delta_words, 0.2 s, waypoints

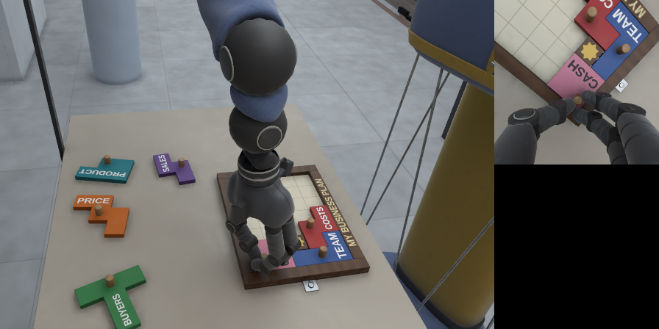R 59 578 506, 9 100 2, 77 -6 -63, 1, tips 0 -14 177, 15 16 179, -15 5 175. Camera 620, 4 61 79, 100 -6 0

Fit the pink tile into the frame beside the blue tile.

R left 1 up 11 away 1 cw 1 open 6t500497500i500503499m500505501
